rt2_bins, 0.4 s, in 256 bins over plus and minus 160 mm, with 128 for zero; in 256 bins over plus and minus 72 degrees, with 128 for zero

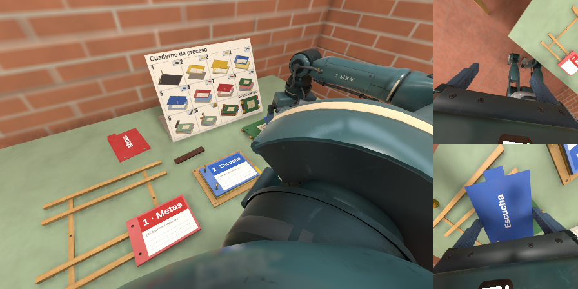R 187 -606 81, -1 -1 -100, 76 65 -1, 109. L 304 284 322, 0 0 -100, 0 -100 0, 110. Base. Head -54 43. Camera 78 -67 465, 43 -59 -68, -81 -59 0

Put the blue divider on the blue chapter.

0 146 186 126 129 128 200 14 128 128 128 128 128 128 0 128 128 128 128 128
